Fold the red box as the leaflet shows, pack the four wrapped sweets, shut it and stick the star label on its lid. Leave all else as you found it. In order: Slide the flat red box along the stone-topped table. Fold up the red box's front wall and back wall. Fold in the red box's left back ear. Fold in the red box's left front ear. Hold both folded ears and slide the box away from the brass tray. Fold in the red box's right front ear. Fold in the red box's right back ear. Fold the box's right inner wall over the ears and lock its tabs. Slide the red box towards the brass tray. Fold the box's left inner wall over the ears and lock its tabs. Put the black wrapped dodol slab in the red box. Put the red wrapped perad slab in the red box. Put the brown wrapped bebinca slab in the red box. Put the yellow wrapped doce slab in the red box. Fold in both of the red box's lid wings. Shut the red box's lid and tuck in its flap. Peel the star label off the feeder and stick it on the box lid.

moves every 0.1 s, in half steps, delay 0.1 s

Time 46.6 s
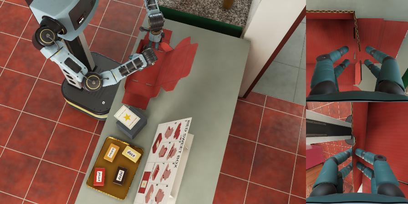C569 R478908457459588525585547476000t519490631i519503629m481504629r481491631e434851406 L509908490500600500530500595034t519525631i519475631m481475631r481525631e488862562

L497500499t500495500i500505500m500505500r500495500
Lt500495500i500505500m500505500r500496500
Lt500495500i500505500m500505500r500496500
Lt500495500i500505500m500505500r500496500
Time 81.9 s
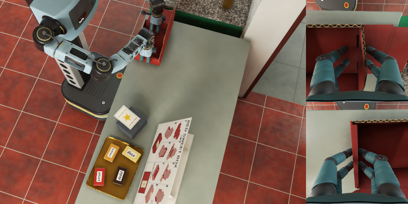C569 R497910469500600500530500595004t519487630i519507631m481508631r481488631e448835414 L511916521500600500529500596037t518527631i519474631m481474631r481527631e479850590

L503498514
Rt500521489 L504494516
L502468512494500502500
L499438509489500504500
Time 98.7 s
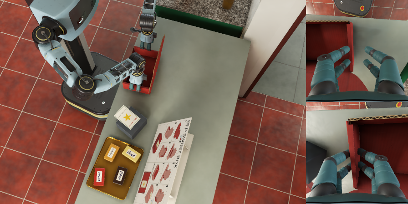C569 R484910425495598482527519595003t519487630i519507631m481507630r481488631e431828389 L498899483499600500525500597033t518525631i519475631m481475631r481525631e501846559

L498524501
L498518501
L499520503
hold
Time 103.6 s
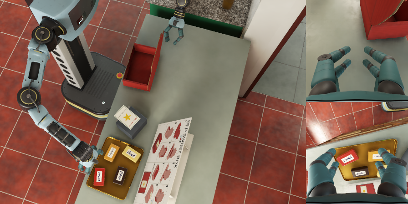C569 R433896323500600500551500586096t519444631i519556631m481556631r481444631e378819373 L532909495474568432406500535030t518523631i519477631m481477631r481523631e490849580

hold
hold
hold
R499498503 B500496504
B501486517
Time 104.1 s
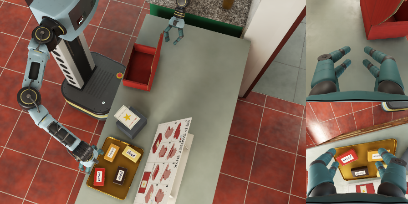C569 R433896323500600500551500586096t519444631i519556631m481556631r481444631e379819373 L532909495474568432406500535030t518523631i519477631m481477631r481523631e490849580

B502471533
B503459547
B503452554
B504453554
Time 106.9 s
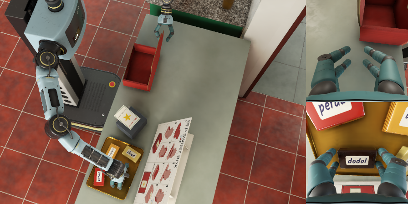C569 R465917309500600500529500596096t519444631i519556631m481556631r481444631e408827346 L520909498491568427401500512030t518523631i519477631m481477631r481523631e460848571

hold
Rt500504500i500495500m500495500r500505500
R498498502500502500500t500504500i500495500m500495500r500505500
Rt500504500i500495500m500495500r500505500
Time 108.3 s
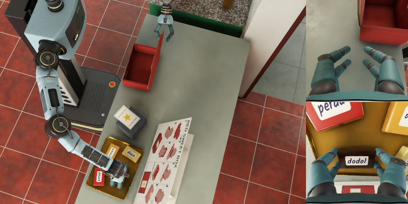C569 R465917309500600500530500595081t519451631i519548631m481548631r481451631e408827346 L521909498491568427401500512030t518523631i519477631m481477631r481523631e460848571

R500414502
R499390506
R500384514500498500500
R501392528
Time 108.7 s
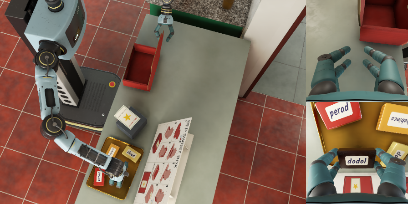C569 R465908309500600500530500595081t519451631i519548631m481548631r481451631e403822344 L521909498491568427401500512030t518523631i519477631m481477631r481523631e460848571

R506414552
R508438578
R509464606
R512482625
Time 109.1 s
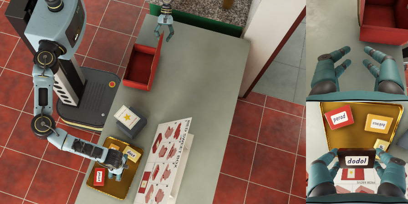C569 R466890316500600500529500596081t519451631i519548631m481548631r481451631e396818343 L520909498491568427401500512030t518523631i519477631m481477631r481523631e460848571

R513494637
R513498641502498500500e506496497
R515500641e518496500
R515500641
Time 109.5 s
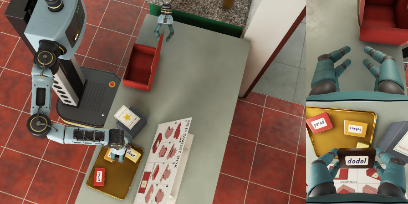C569 R469888338500600499529501596081t519451631i519548631m481548631r481451631e393817343 L520909498491568427401500512030t518523631i519477631m481477631r481523631e460848571

R514500643
R514500643
R514500643
R513500641
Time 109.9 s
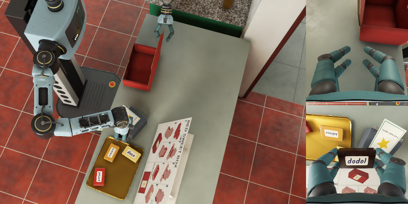C569 R471888358500600499528501596081t519451631i519548631m481548631r481451631e398817344 L521909498491568427401500512030t518523631i519477631m481477631r481523631e460848571

R513500641502498500500e576504514
R513500641
R513498641
R513498641
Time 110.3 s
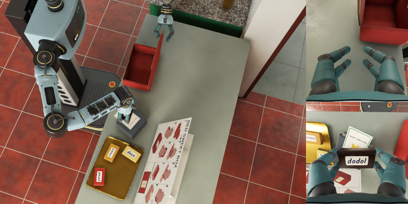C569 R474889382500600499528500596081t519451631i519548631m481548631r481451631e410819346 L521909498491568427401500512030t518523631i519477631m481477631r481523631e460848571

R515500639502498500500
R517502637e603514555
R520506633e604512567
R524510628e599512574
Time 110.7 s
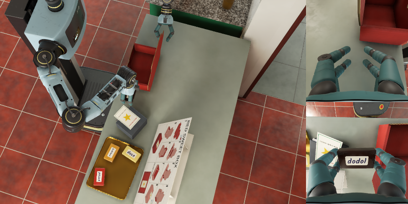C569 R477889409500600499527501596081t519451631i519548631m481548631r481451631e427821353 L521909498491568427401500512030t518523631i519477631m481477631r481523631e460848571

R528514624
R530516624502498500500
R531518621
R533518621
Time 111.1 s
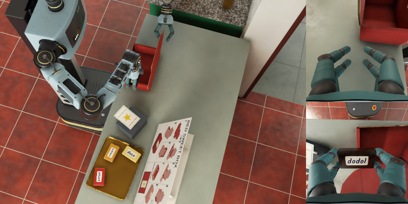C569 R481891428500600499527501596081t519451631i519548631m481548631r481451631e443823366 L521909499491568427401500512030t518523631i519477631m481477631r481523631e460848571

R533518621
R531516615
R519510582e535508579
hold
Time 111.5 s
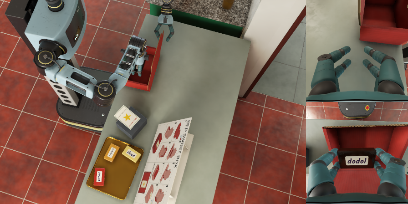C569 R488894451499600499526501597081t519451631i519548631m481548631r481451631e454827384 L521909499491568427401500512030t518523631i519477631m481477631r481523631e460848571

hold
hold
hold
hold
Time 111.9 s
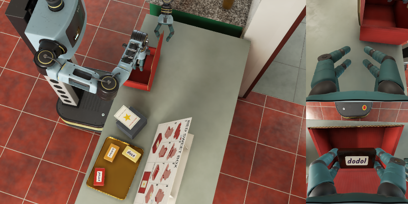C569 R489895457500600500526500597081t519451631i519548631m481548631r481451631e456827388 L521909499491568427401500512030t518523631i519477631m481477631r481523631e460848571

hold
hold
R498500496
hold
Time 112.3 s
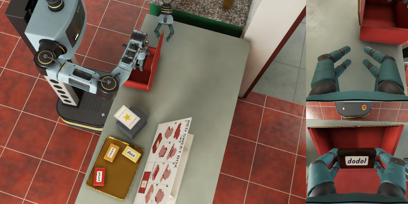C569 R489895457500600500526500597081t519451631i519548631m481548631r481451631e456827388 L521909499491568427401500512030t518523631i519477631m481477631r481523631e460848571

hold
hold
R498498498
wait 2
R511512495497498488500
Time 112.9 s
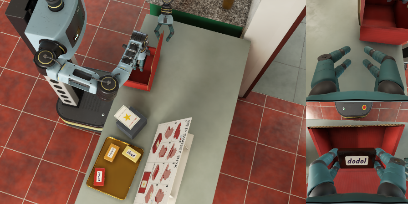C569 R489895456500600500526500597081t519451631i519548631m481548631r481451631e456827388 L521909499491568427401500512030t518523631i519477631m481477631r481523631e460848571

R525530491494498479500
R525554491494498479500
R515572494496498484500
R506582497
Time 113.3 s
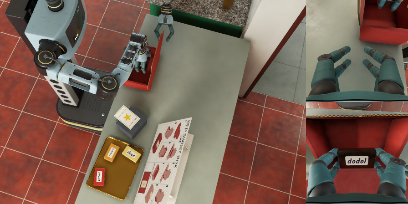C569 R493901455509600497525500597081t519451631i519548631m481548631r481451631e456829389 L521909499491568427401500512030t518523631i519477631m481477631r481523631e460848571

R500584498
R498568498
R496550498t500504500i500494500m500493500r500507500
R496526498t500501500i500498500m500498500r500502500
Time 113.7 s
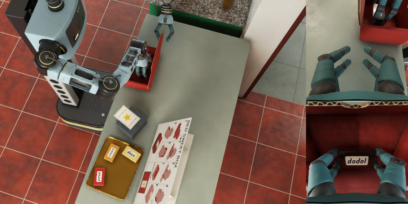C569 R494914455511599497525500597081t519451631i519548631m481548631r481451631e455835391 L521909499491568427401500512030t518523631i519477631m481477631r481523631e460848571

Rt500499500i500501500m500501500r500499500
R498502498t500497500i500503500m500503500r500497500
R498500498t500496500i500504500m500504500r500496500
hold
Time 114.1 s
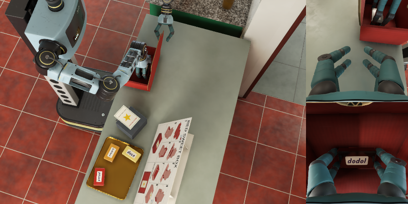C569 R494917455512599497525500597085t519449631i519550631m481550631r481449631e455837392 L521909499491568427401500512030t518523631i519477631m481477631r481523631e460848571

Ri500503500m500503500
hold
Rr500499500
Ri500501500m500501500
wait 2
R492466501501500506500
R486432502504500514500e507466487
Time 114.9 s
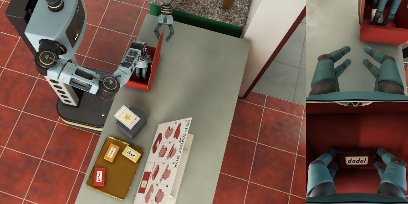C569 R494917455512599497525500597091t519447631i519554631m481554631r481446631e455837392 L521909499491568427401500512030t518523631i519477631m481477631r481523631e460848571

R482404504506500517500
R478398500506500517500t500497500i500502500m500502500r500498500
R473404489504498514500
R465416472t500498500i500502500m500502500r500498500
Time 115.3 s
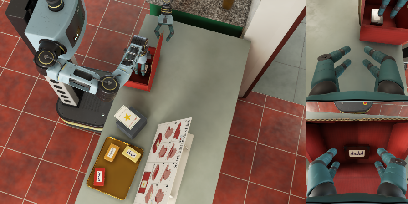C569 R491902456503600500525499597093t519445631i519554631m481554631r481446631e456831389 L521909499491568427401500512030t518523631i519477631m481477631r481523631e460848571

R453444441500496504500
R442470412500496502500
R436488392500494502500e441482398
R433496385e431482401
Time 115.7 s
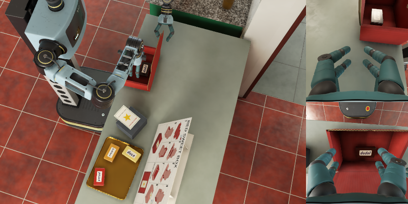C569 R483893446501600501523499597096t519444631i519556631m481556631r481444631e452826379 L521909499491568427401500512030t518523631i519477631m481477631r481523631e460848571

R433498383498494502500
R433500383
R437500380498494502500
R442500378
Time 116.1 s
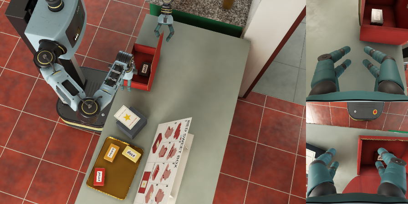C569 R473893426500600501520499598096t519444631i519556631m481556631r481444631e439824361 L521909499491568427401500512030t518523631i519477631m481477631r481523631e460848571

R448500375498494500500
R454500372
R460500372498496500500
R464500369498496502500
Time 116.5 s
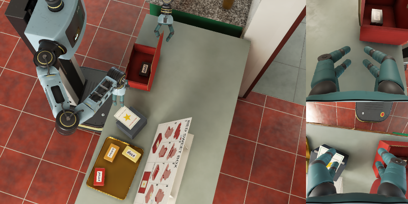C569 R465893408501600500517499599096t519444631i519556631m481556631r481444631e419821348 L521909498491568427401500512030t518523631i519477631m481477631r481523631e460848571

R464500369498494502500
R466500369
R464500369500494500500
R466500371
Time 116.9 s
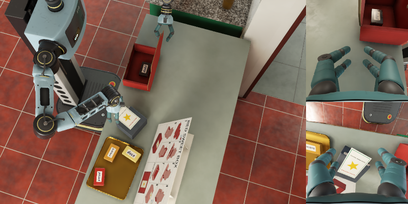C569 R459893383500600501514500599096t519444631i519556631m481556631r481444631e398819344 L521909498491568427401500512030t518523631i519477631m481477631r481523631e460848571

R466498371498496500500
R466498371498496500500
R466498371498494500500
R466500371
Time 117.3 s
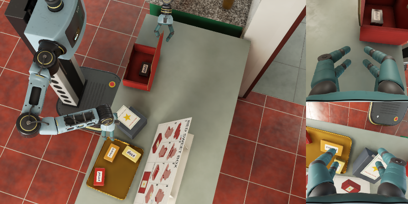C569 R453893361500600501511499599096t519444631i519556631m481556631r481444631e383816344 L520909498491568427401500512030t518523631i519477631m481477631r481523631e460848571

R464500371498496500500e463498508
R464500371498496500500e473500509
R466498371498494500500e481504506 Le500504498
R466498373
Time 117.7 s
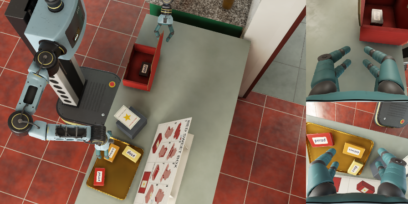C569 R448893338500600501508499600096t519444631i519556631m481556631r481444631e375815346 L520909498491568427401500512030t518523631i519477631m481477631r481523631e460849571

R467504379498496500500
R467514385498496500500
R470540395498494500500
R472560408
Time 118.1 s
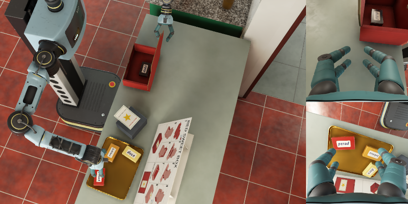C569 R442894318500600502505498600096t519444631i519556631m481556631r481444631e375816346 L520909498491568427401500512030t518523631i519477631m481477631r481523631e460849571

R479552438496496500500
R489530469
hold
hold
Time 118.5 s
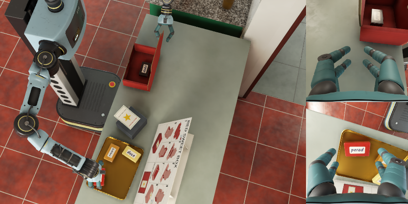C569 R439902307500600501503499600096t519444631i519556631m481556631r481444631e379817345 L521909498491568428401500512030t518523631i519477631m481477631r481523631e460849571

hold
R498498502
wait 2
R498498504
hold
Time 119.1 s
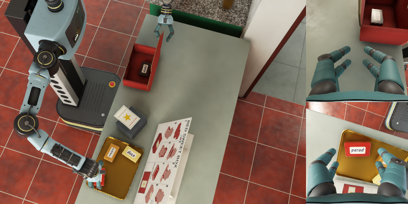C569 R439902307500600500503500600096t519444631i519556631m481556631r481444631e379817345 L521909498491568427401500512030t518523631i519477631m481477631r481523631e460849571

hold
hold
R498526502
R498550502
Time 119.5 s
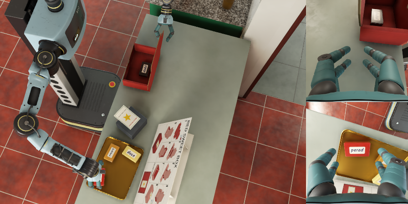C569 R439902308500600500503500600096t519444631i519556631m481556631r481444631e379817345 L520909498491568427401500512030t518523631i519477631m481477631r481523631e460849571

R500562502
R500554502
R498542502
R496532502
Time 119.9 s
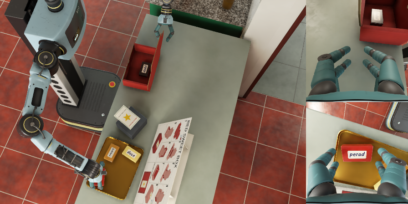C569 R439910308500600500503500600096t519444631i519556631m481556631r481444631e384818344 L521909498491568427401500512030t518523631i519477631m481477631r481523631e460849571

R498520502
hold
hold
Rt500505500i500496500m500495500r500505500
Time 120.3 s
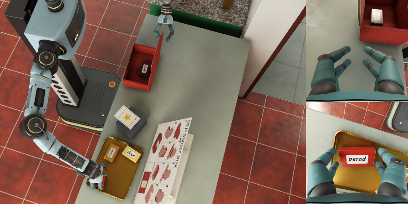C569 R439916308500600500503500600096t519444631i519556631m481556631r481444631e386819344 L520909498491568427401500512030t518523631i519477631m481477631r481523631e460849571

hold
Ri500496500r500505500
Rt500505500i500496500m500495500r500505500
Rt500505500i500495500m500495500r500505500
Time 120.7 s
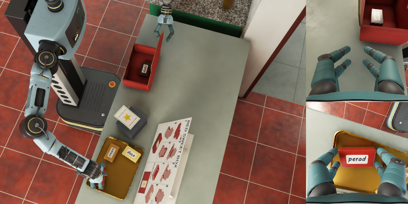C569 R439916308500600500503500600088t519449631i519552631m481552631r481449631e386819344 L520909498491568427401500512030t518523631i519477631m481477631r481523631e460849571

Rt500505500m500495500r500505500
Rt500499500i500495500m500501500r500501500
Rt500503501m500495501r500505501
Rt500506501i500491501m500490501r500510501
Rt500507500i500492501
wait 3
R498476502
R498450502
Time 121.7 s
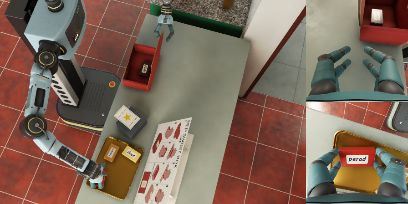C569 R439916308500600500503500600081t519452631i519549631m481549631r481452631e386819344 L520909498491568427401500512030t518523631i519477631m481477631r481523631e460849571

R498416502500502500500
R499394506
R502388516500504500500
R507396529500504500500
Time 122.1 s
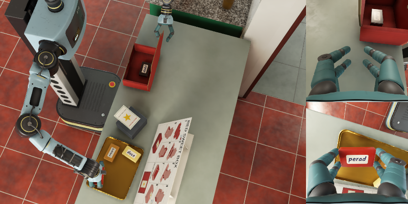C569 R439905308500600500504500600081t519452631i519549631m481549631r481452631e380817345 L520909498491568427401500512030t518523631i519477631m481477631r481523631e460849571

R512420553500506500500
R518444576e475500507 Le500500498
R523470600502506500500
R529486618
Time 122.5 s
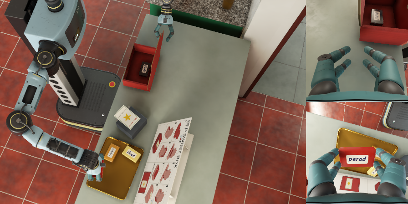C569 R441891313500600499506501600081t519452631i519549631m481549631r481452631e373815346 L520909498491568427401500512030t518523631i519477631m481477631r481523631e460849571

R530496630502504500500
R533498633502504500500
R533498635502504500500
R531500635502504500500
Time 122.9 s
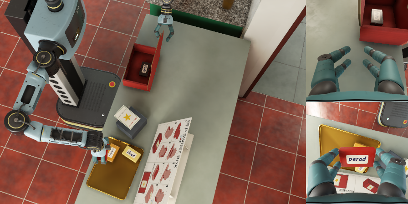C569 R446888335500600499509501600081t519452631i519549631m481549631r481452631e373815346 L520909498491568427401500512030t518523631i519477631m481477631r481523631e460849571

R531500635502506500500
R531500633
R531500633502504500500
R531500635502504500500
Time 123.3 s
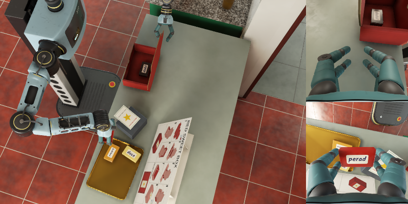C569 R452888358500600499512501599081t519452631i519549631m481549631r481452631e379815345 L521909498491568427401500512030t518523631i519477631m481477631r481523631e460849571

R533498635502504500500
R533498633502504500500e604508497
R531498633502504500500e611506504
R530498631502504500500e618508513
